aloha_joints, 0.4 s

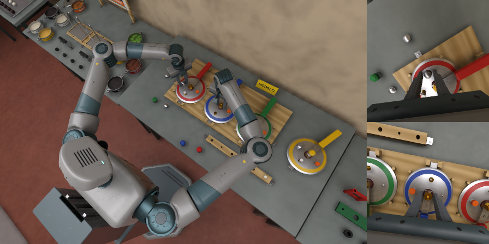R joints 86 22 -80 84 -95 98 60, 671 -90 913, 0 -1 -100, -4 100 -1, 36. L joints 99 32 -103 89 -83 81 -58, 669 181 903, 1 -1 -100, 92 -39 1, 34. Torso joints 642. Base. Camera 216 -345 1961, 22 32 -92, 61 -78 -12
[1.725, 0.558, -1.798, 1.553, -1.442, 1.419, -1.006, 0.26, 1.495, 0.378, -1.397, 1.472, -1.664, 1.712, 1.044, 0.28, 0.642, 0.000, 0.000, 0.000]

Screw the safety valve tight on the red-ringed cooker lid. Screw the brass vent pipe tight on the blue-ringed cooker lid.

[1.762, 0.543, -1.856, 1.549, -1.414, 1.395, 0.083, 0.26, 1.513, 0.384, -1.425, 1.478, -1.647, 1.688, -0.040, 0.28, 0.641, 0.000, 0.000, 0.000]
